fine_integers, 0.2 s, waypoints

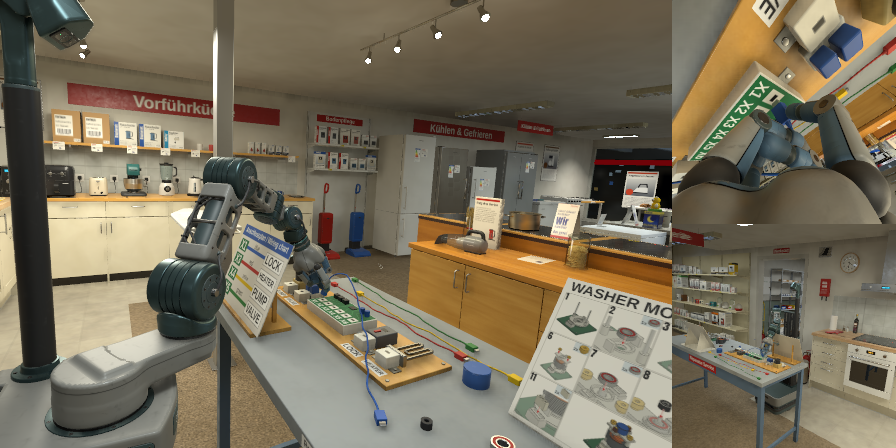R 631 382 87, 51 5 -86, 86 5 51, 0, tips 0 21 129, 16 0 155, 0 -19 96, -17 0 155. Base. Camera 147 -696 467, 43 89 -15, 90 -43 5
63099,38180,8745,18648,19930,5657,0,0,2087,12896,1629,0,15481,0,-1869,9622,-1698,0,15499,0,0,0

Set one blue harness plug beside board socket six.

63103,38199,8229,18634,19942,5666,0,0,2845,12095,-224,0,14388,0,-2340,9823,169,0,14407,-1,0,1
